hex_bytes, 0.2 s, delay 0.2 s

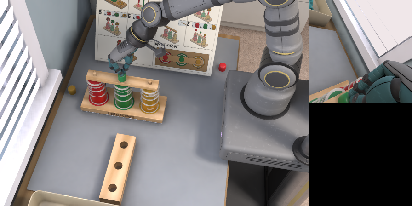R -81 894 719, 0 100 1, -96 0 -28, 0, tips 13 35 104, 20 41 105, 5 41 105. Base. Camera 1848, 1 83 56, 100 -2 0

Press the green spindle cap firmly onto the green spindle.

805808811800800800FFD8008008007FC7F3801800800800800800800
